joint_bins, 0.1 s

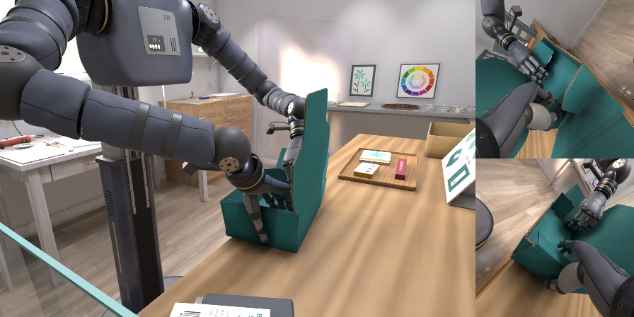R joints 54 40 -83 86 94 -41 -70, 505 -112 880, 22 3 -98, -11 99 1, 79, tips 15 22 126, 22 119 118, 5 113 123, -14 121 116, -29 90 109. L joints 30 37 -54 97 62 -50 -55, 492 95 890, 32 0 -95, -4 100 -1, 0, tips 18 -44 122, 21 -56 126, 4 -52 124, -12 -48 121, -28 -51 110. Torso joints 834. Base. Camera 755 -585 1195, -54 79 -29, 83 56 -2

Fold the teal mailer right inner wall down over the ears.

128 128 128 128 128 128 128 176 129 131 127 128 125 129 128 126 128 128 127 129 128 128 128 128 128 128 128 128 128 128 0 128 128 128 128 128 128 128 128 128 128 128 128 128 128 128 128 128 128 128
